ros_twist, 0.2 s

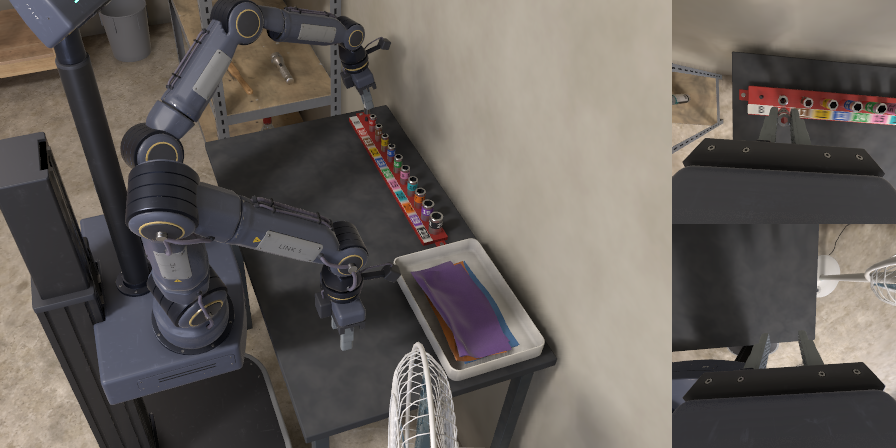R 309 -323 169, 0 0 -100, -1 -100 0, 40. L 640 411 112, 27 0 -96, 0 -100 0, 17. Base. Camera 44 -1061 1225, 23 67 -70, 94 -33 0

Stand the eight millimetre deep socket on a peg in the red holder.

right_twist: {linear: {x: 0.000, y: 0.002, z: 0.001}, angular: {x: 0.00, y: 0.00, z: 0.00}}
right_gripper: {position: 0.040}
left_twist: {linear: {x: 0.043, y: 0.125, z: -0.013}, angular: {x: 0.00, y: 0.00, z: 0.00}}
left_gripper: {position: 0.008}
cmd_vel: {linear: {x: 0.000, y: 0.000}, angular: {z: 0.00}}
